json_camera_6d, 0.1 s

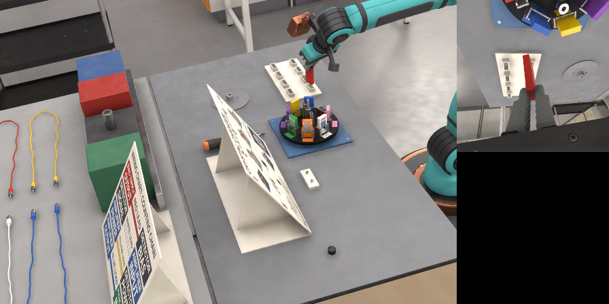R 255 -273 1903, -20 37 91, -84 42 -36, 9. Camera 2041, -12 -78 -62
{"arm": {"position": [0.255, -0.273, 1.903], "rotation": [0.509, 0.829, -0.230, -0.837, 0.415, -0.356], "gripper": 0.009}}

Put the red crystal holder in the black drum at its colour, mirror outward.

{"arm": {"position": [0.281, -0.231, 1.869], "rotation": [0.557, 0.802, -0.216, -0.798, 0.446, -0.405], "gripper": 0.000}}
